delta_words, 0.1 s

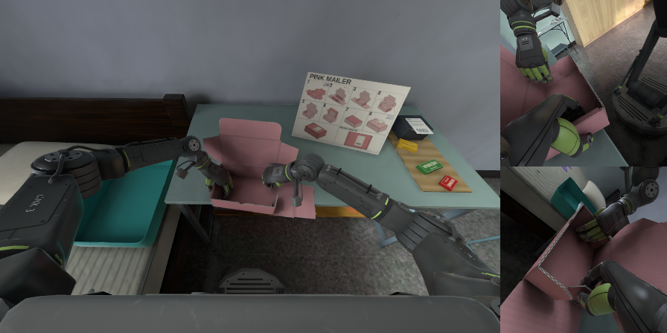R 91 608 369, 11 97 22, -96 4 29, 0, tips 17 45 122, 21 57 125, 4 56 125, -12 54 123, -28 55 109. L -126 630 344, -11 98 -19, -98 -7 17, 26, tips 16 -30 123, 21 -70 125, 4 -72 124, -13 -72 121, -28 -71 109. Base. Head 0 53. Camera 1433, 0 80 61, 100 0 0

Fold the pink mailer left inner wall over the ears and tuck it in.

R right 0 tipaway 0t500527485i498474486m500496498r500499500l500500500 L left 3 down 1 tipaway 0 close 16t500489498i499509499m500504500r500502500l500502500 B500500500
